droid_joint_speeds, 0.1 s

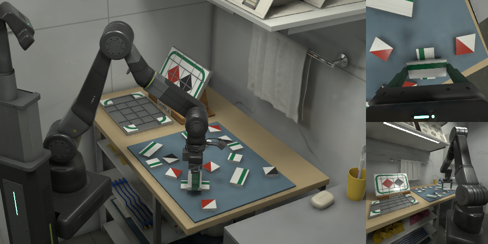R joints 67 35 91 0 54 1, 185 -456 50, 0 0 -100, -93 -38 0, 100. Torso joints 347. Base. Camera -1330 -1089 1215, 79 36 -50, 42 -91 2

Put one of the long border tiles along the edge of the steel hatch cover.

[0.00, 0.01, -0.04, 0.00, 0.08, 0.39, 0.18, 0.000, 0.000, 0.000, 0.00]
